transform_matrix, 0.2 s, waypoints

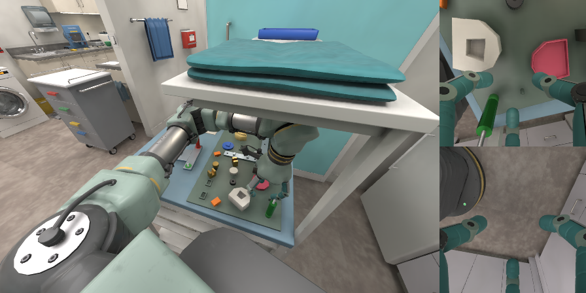R 234 -441 56, 0 0 -100, -3 -100 0, 70, tips 0 -43 147, 38 22 147, -37 21 147. L 396 88 69, 0 9 -100, 88 47 4, 54, tips 0 35 147, 30 -18 147, -30 -18 147. Base. Head 34 40. Camera 95 46 476, 63 43 -65, 56 -83 0
right matrix: 0.999 -0.033 -0.002 0.234 -0.033 -0.999 -0.002 -0.441 -0.002 0.002 -1.000 0.056; gripper: 0.070; thumb: 0.000 -0.043 0.147; index: 0.038 0.022 0.147; middle: -0.037 0.021 0.147
left matrix: -0.471 0.882 0.002 0.396 0.879 0.469 0.086 0.088 0.075 0.043 -0.996 0.069; gripper: 0.054; thumb: 0.000 0.035 0.147; index: 0.030 -0.018 0.147; middle: -0.030 -0.018 0.147
base: 0.000 0.000 0.000
head: 0.599 0.699

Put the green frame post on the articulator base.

right matrix: 0.999 -0.034 -0.002 0.234 -0.034 -0.999 -0.002 -0.441 -0.002 0.002 -1.000 0.056; index: 0.037 0.022 0.146; middle: -0.037 0.022 0.147
left matrix: -0.510 0.860 -0.003 0.365 0.860 0.510 0.008 0.047 0.009 0.002 -1.000 0.058; thumb: 0.000 0.034 0.147; index: 0.031 -0.018 0.147; middle: -0.030 -0.017 0.147
